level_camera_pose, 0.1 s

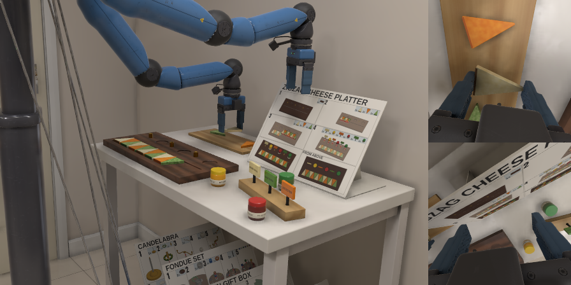R 271 248 1598, 0 100 0, 30 0 -95, 94. L 73 450 1868, 0 100 0, -85 0 -52, 72. Base. Camera 520, 1 26 96, 100 -2 0
R568562649500600500530500405094 L518612717500600500415500448072 B500500500

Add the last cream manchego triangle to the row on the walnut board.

L513613708500600500441500420071
